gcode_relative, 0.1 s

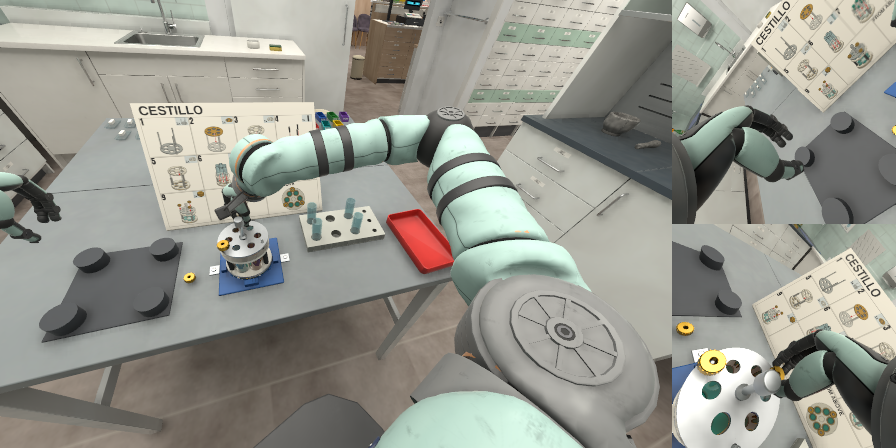R 541 -137 116, 0 0 -100, 99 16 0, 17, tips 13 24 105, 21 54 106, 5 53 106. L 587 134 202, 0 0 -100, -94 34 0, 29, tips 12 -19 104, 20 -61 105, 5 -61 105. Base. Camera 141 -52 496, 52 -47 -71, -60 -79 9

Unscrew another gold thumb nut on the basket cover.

T1 G91 G1 X-0.2 Y0.0 Z-0.6 A0.0 B0.0 C1.8 S1.9
T1 M100 (thumb) -0.1 5.2 -0.8
T1 M100 (index) 0.1 -1.3 0.1
T1 M100 (middle) 0.0 -1.5 -0.7
T2 G91 G1 X0.0 Y0.0 Z0.0 A0.0 B0.0 C0.0 S29.6
